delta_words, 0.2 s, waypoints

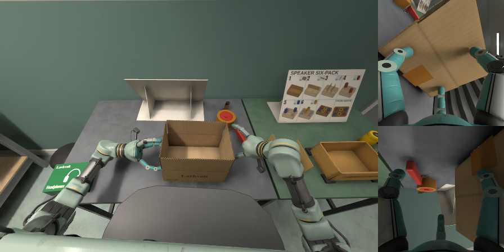R 225 568 372, -26 72 64, -94 -35 2, 142, tips 0 -82 146, 72 42 146, -71 41 147. L -122 564 330, 100 0 -1, 0 -100 6, 123, tips 0 69 146, 59 -34 146, -63 -35 146. Base. Head 3 50. Camera 686, 0 77 64, 100 0 0

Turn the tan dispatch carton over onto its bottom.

R left 2 down 18 near 1 cw 1 tipleft 1i504514494m500500500 L right 7 down 18 near 4 tipaway 3 tipright 1 close 15t500500500i495502502m505503501 B500500500
